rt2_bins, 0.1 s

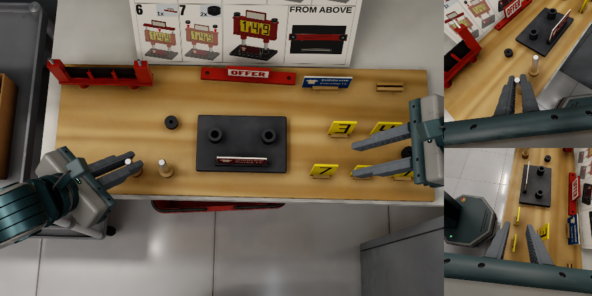R 527 -224 121, -2 58 -82, 100 0 -3, 36. L 523 177 69, 46 -46 -77, -71 -71 0, 12. Base. Camera 314 -18 1040, 24 3 -97, 3 -100 -3

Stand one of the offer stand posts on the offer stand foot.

0 127 112 126 127 129 128 184 128 128 128 128 128 128 255 128 128 128
